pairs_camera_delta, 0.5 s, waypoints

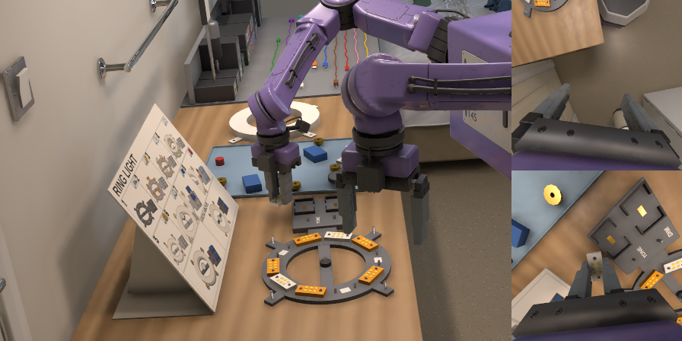R 54 55 1839, 12 90 42, 80 16 -57, 23. L 180 80 1195, 11 90 41, 87 11 -48, 94. Base. Camera 868, -12 -90 -41

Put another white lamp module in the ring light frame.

R: position x=-4 y=+57 z=-121 rotation rx=-0.3 ry=+0.8 rz=+0.5 grip=-6 | L: position x=+0 y=+0 z=+0 rotation rx=+0.1 ry=+0.0 rz=+0.0 | base forward=+0 left=+0 turn_left=+0.0
